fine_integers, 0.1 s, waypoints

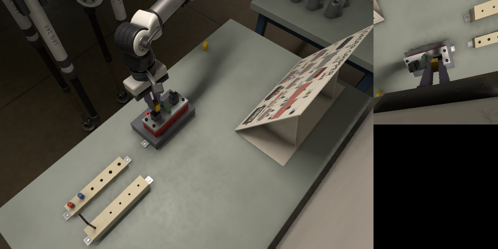R 633 -123 160, 15 0 -99, -6 -100 -1, 14. Base. Camera 1019 -390 823, -35 36 -87, 74 67 -2
63336,-12264,16018,-31308,964,-2322,1401,0,0,0

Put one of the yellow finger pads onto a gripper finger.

63335,-12265,15143,-31323,982,-2325,9,58,55,0
